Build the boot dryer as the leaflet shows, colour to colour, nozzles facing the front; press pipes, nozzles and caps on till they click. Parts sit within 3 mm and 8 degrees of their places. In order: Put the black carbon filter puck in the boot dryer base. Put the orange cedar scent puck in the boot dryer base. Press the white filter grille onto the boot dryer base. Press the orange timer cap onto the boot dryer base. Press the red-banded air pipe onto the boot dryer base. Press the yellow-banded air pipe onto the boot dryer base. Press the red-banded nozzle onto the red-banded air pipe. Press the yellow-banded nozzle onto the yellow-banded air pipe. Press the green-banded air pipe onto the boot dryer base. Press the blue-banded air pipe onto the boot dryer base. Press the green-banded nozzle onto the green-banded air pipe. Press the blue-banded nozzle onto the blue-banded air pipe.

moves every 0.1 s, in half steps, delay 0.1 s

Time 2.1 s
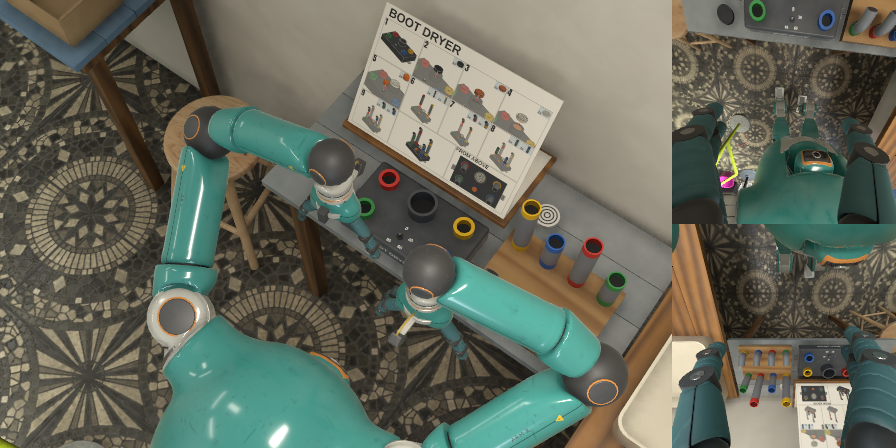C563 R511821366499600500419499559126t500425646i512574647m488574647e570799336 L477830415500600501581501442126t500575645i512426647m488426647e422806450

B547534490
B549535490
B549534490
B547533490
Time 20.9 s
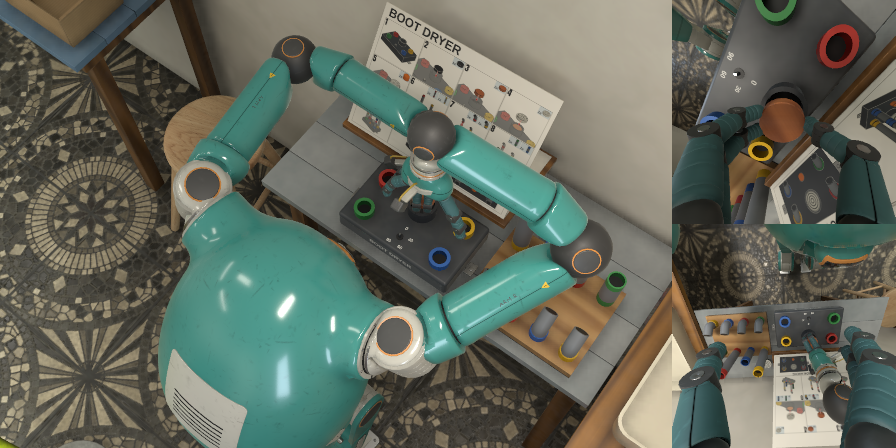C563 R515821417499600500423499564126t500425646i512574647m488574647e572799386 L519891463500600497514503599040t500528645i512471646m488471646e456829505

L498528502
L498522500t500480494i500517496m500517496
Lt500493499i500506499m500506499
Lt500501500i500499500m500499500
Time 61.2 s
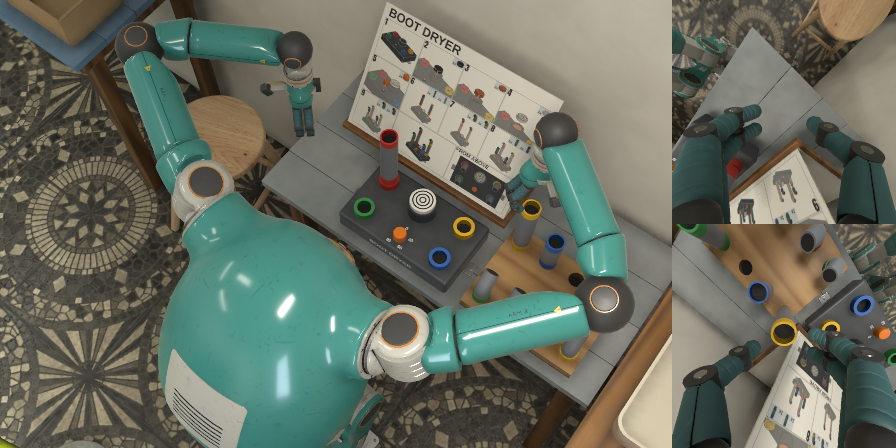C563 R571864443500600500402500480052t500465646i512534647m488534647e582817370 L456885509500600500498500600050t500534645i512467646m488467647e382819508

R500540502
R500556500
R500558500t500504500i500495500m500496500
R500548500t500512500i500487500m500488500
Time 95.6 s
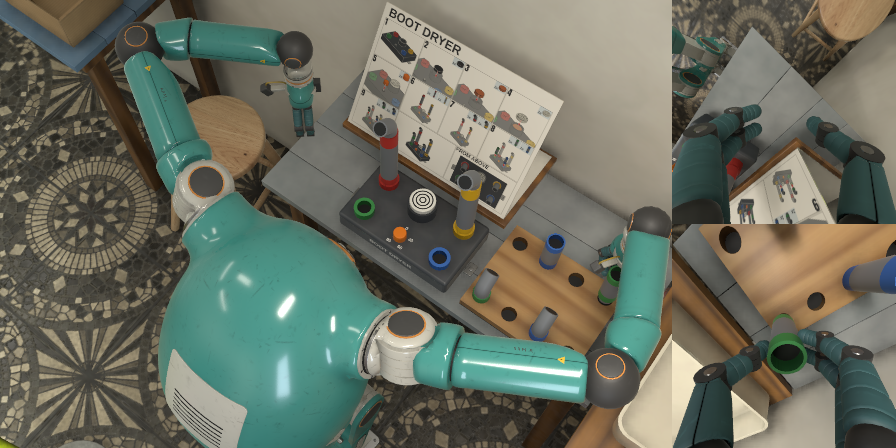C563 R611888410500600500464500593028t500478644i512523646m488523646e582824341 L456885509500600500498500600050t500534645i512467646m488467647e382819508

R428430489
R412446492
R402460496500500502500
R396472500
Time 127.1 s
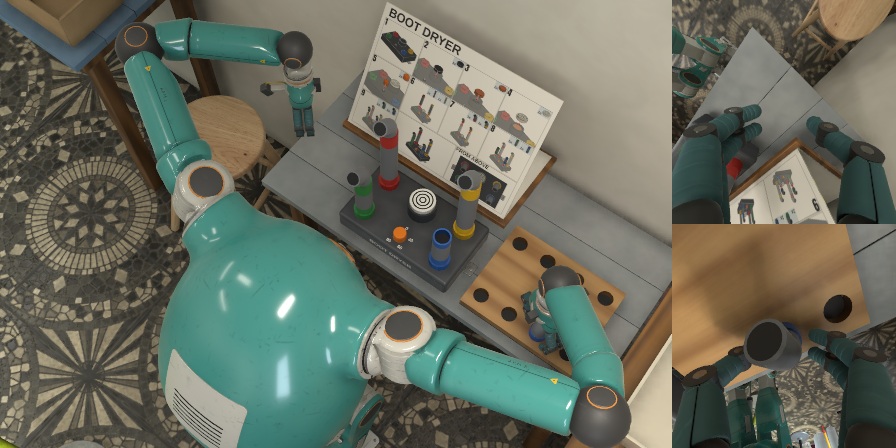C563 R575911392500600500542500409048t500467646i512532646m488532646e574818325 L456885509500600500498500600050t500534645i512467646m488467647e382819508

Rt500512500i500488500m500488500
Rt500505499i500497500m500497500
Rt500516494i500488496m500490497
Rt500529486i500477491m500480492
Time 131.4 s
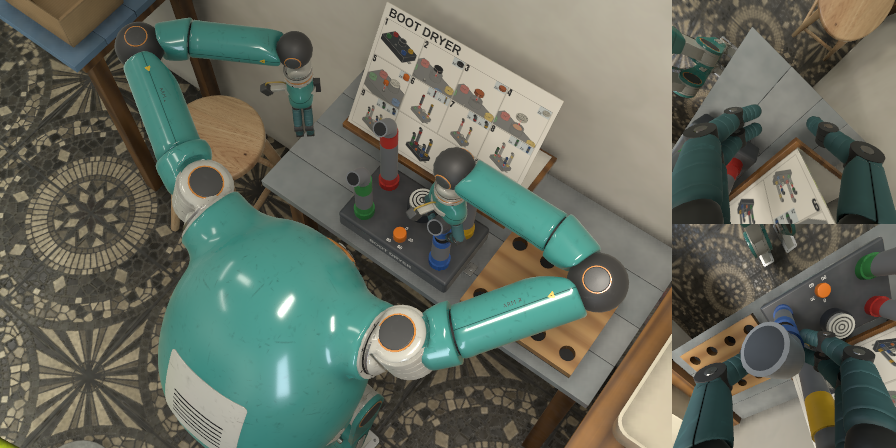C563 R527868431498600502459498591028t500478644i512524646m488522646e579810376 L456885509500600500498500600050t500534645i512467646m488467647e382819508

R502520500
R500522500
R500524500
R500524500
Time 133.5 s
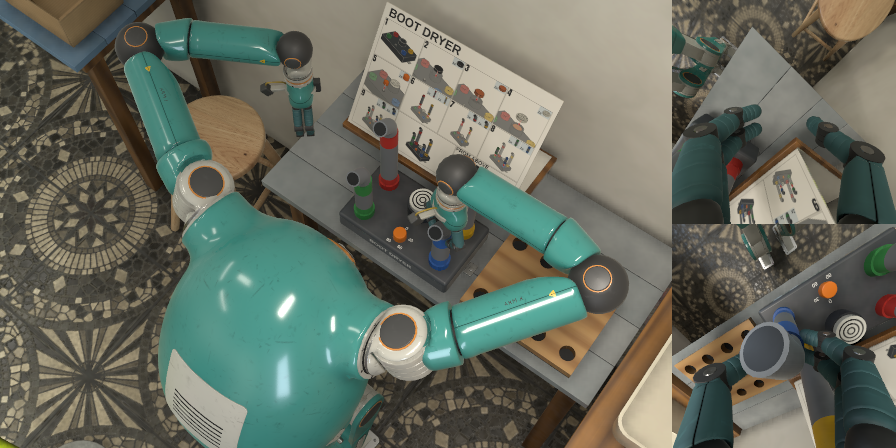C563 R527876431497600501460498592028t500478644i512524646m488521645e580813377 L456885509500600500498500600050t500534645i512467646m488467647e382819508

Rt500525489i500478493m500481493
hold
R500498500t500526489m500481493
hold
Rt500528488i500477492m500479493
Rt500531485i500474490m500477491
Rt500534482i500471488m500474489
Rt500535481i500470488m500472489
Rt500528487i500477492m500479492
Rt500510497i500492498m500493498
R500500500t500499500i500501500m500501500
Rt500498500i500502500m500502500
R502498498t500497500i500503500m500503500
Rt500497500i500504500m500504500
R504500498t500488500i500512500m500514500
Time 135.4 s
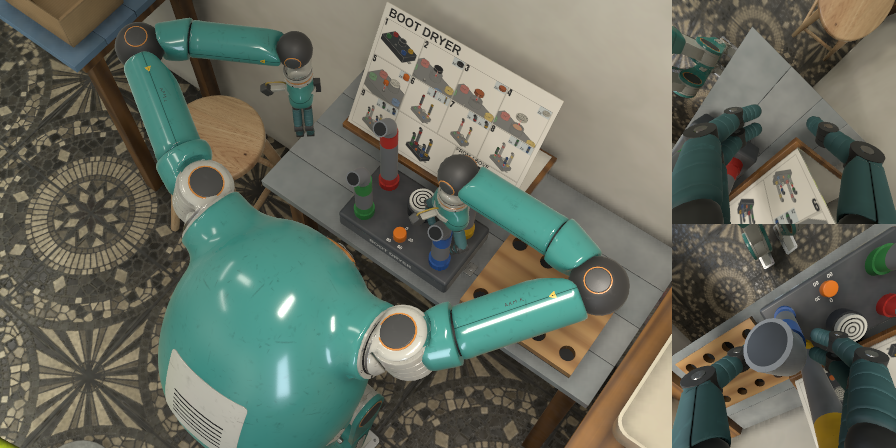C563 R528875431497600501460498592057t500463645i512538647m488537646e580813376 L456885509500600500498500600050t500534645i512467646m488467647e382819508

R500496500
R500478500
R500456500t500496500i500504500m500504500
R500432500t500487500i500513500m500513501e488466494
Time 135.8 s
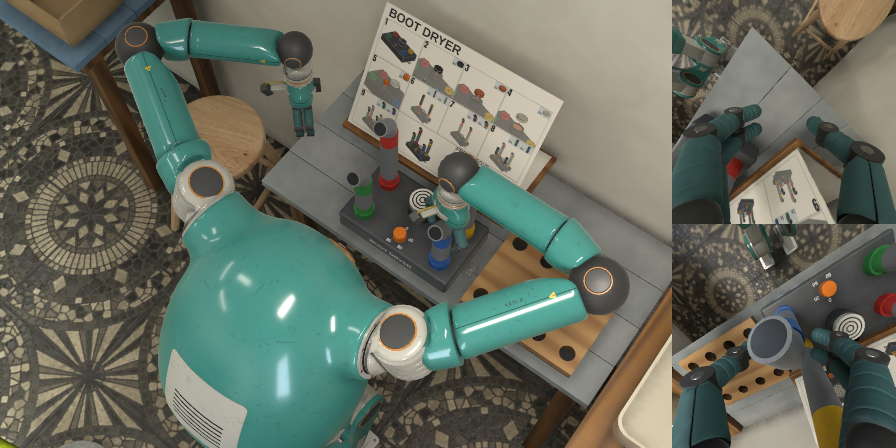C563 R528872431497600501460498592060t500461646i512538646m488538646e580812376 L456885509500600500498500600050t500534645i512467646m488467647e382819508

R500418498t500485500i500514500m500515500e488462490
R500426486500500498500m500511500e490464482
R501444468i500505500
R517460442
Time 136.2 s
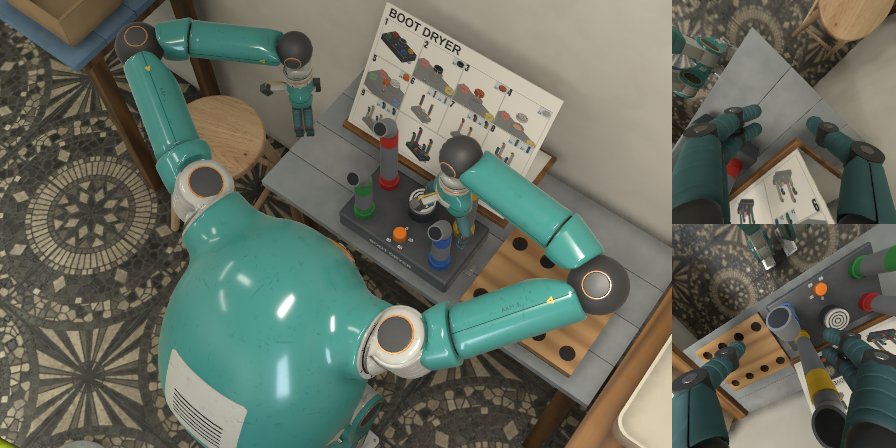C563 R528856429498600501460498592088t500447646i512551647m488552647e578805373 L456885509500600500498500600050t500534645i512467646m488467647e382819508

R537474421498500498500
R561486417
R575494427498500498500
R573498441498500498500
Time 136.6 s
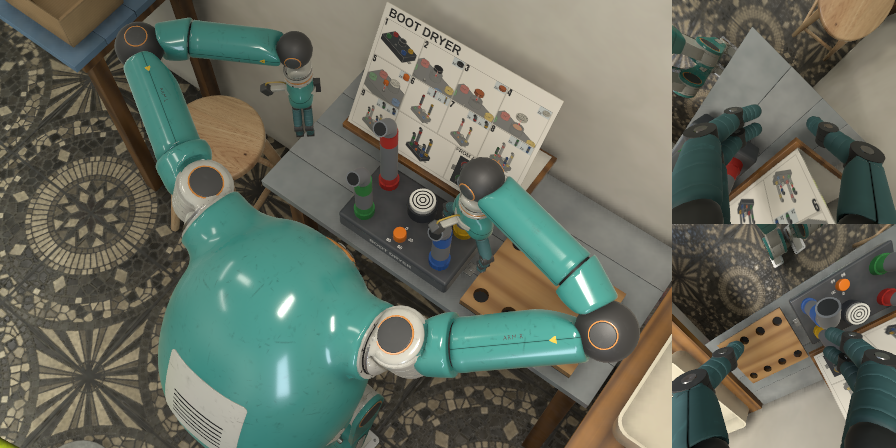C563 R538851413499600501460499592090t500446646i512553647m488553647e579805354 L456885509500600500498500600050t500534645i512467646m488467647e382819508

R561500455
R545500469
R530500479498500498500
R514500490
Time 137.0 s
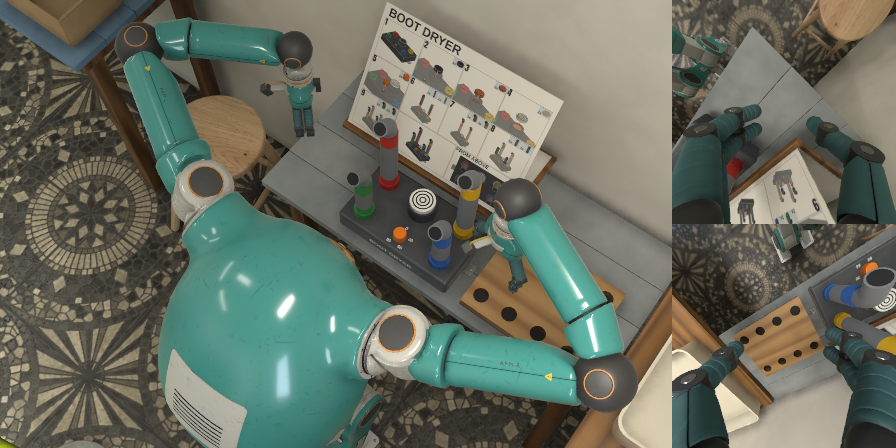C563 R550851404499600500460500592090t500446646i512553647m488553647e576808336 L456885509500600500498500600050t500534645i512467646m488467647e382819508

R504502498500500498500
hold
hold
hold
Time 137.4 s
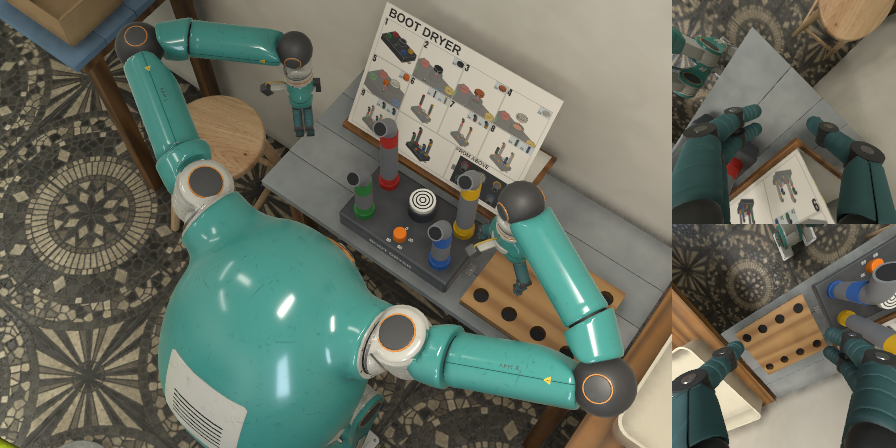C563 R551851403500600500460500592090t500446646i512553647m488553647e576809335 L456885509500600500498500600050t500534645i512467646m488467647e382819508

hold
hold
hold
hold
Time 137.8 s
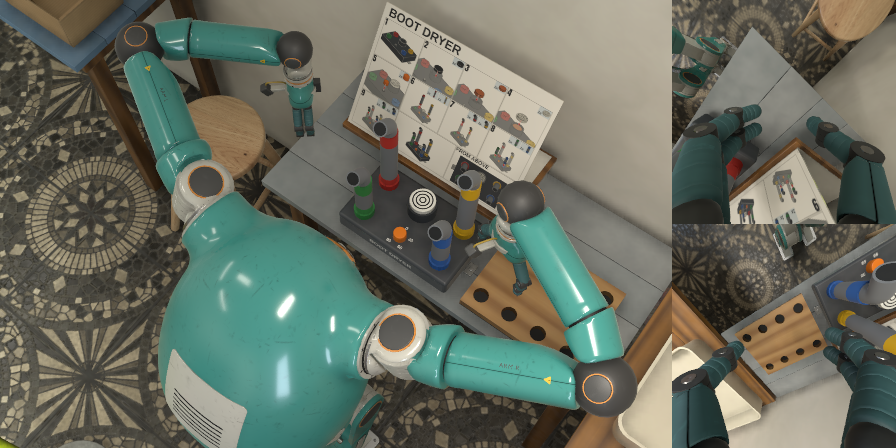C563 R551851403500600500460500592090t500446646i512553647m488553647e576809335 L456885509500600500498500600050t500534645i512467646m488467647e382819508

hold
hold
hold
hold
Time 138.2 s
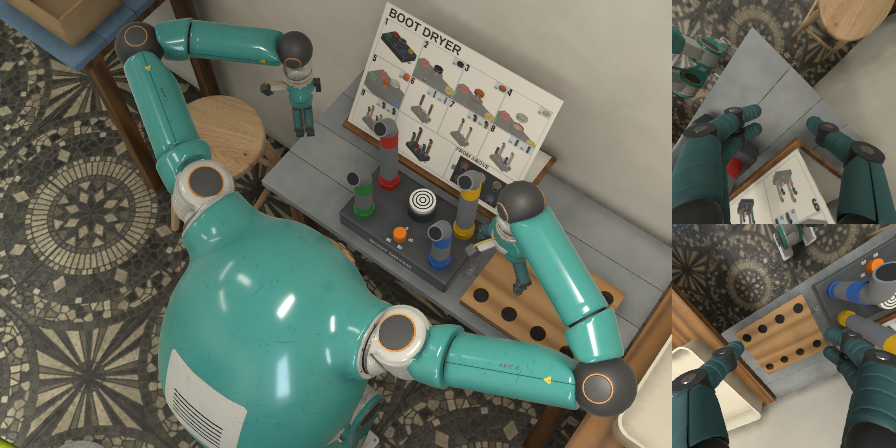C563 R551851403500600500460500592090t500446646i512553647m488553647e576809335 L456885509500600500498500600050t500534645i512467646m488467647e382819508

done
